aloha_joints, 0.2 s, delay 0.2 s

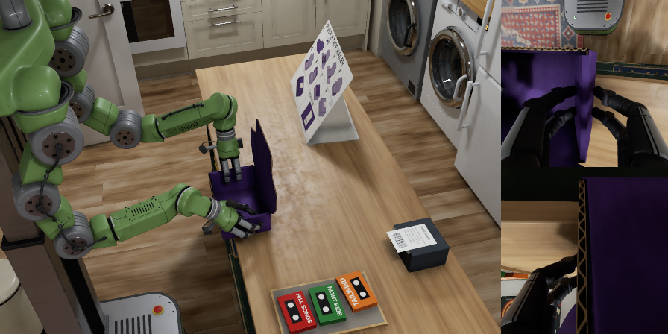R joints -14 -30 32 93 3 -53 -61, 528 -107 902, 76 4 -65, -5 100 0, 3, tips 18 -8 145, 18 11 142, -18 10 145, -18 -9 144. L joints -7 -6 42 71 60 -132 -30, 492 112 910, 1 -21 -98, -3 98 -21, 22, tips 18 19 146, 18 -19 146, -18 -19 146, -18 19 146. Torso joints 800. Base. Camera 366 -1218 2112, 11 75 -66, 98 -19 -5
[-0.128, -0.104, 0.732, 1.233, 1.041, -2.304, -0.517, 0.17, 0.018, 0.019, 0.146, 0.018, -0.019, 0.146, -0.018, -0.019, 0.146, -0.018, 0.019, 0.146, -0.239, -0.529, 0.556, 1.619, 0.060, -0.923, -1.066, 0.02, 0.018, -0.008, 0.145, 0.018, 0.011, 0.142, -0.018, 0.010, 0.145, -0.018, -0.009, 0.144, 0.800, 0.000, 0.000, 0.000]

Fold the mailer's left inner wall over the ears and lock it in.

[-0.056, -0.105, 0.704, 1.230, 1.112, -2.251, -0.604, 0.00, 0.018, -0.003, 0.135, 0.018, 0.015, 0.128, -0.018, 0.015, 0.128, -0.018, -0.015, 0.128, -0.237, -0.526, 0.555, 1.615, 0.065, -0.921, -1.067, 0.00, 0.018, 0.016, 0.130, 0.018, -0.019, 0.123, -0.018, -0.030, 0.116, -0.018, 0.029, 0.116, 0.800, 0.000, 0.000, 0.000]
